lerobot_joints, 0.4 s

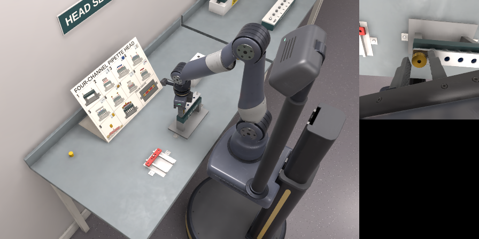R joints -5 17 113 0 50 164, 373 29 146, -1 0 -100, 37 -93 0, 34. Torso joints 549. Base. Camera -111 793 1262, 33 -51 -79, -84 -55 1
{"j1.pos": -5.2, "j2.pos": 17.3, "j3.pos": 113.3, "j4.pos": -0.1, "j5.pos": 49.7, "j6.pos": 163.7, "grip.pos": 31, "t1.pos": 549.3, "forward.pos": 0.0, "left.pos": 0.0, "turn_left.pos": 0.0}

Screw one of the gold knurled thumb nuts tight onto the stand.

{"j1.pos": -5.3, "j2.pos": 17.2, "j3.pos": 113.3, "j4.pos": -0.1, "j5.pos": 49.5, "j6.pos": 130.7, "grip.pos": 31, "t1.pos": 549.3, "forward.pos": -0.1, "left.pos": 0.0, "turn_left.pos": 0.0}
